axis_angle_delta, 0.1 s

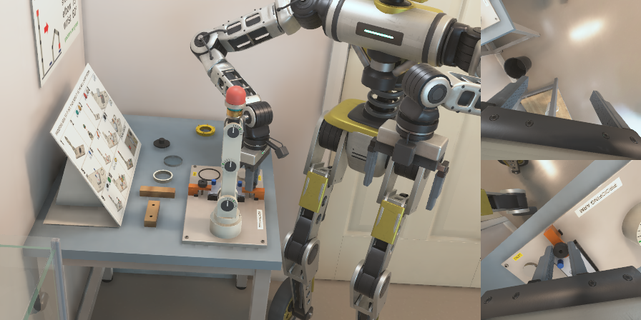R 288 -208 58, -1 0 -100, 99 15 0, 25. L 528 235 353, 0 0 -100, 0 100 0, 110. Base. Camera 1469 452 936, -74 -44 -51, -55 83 8

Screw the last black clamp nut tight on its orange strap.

right position: 0.0 -0.1 0.1; rotation: -0.53 -0.35 0.77 0.5; gripper: 1.2
left position: 0.0 0.0 0.0
base: 0.0 0.0 0.0
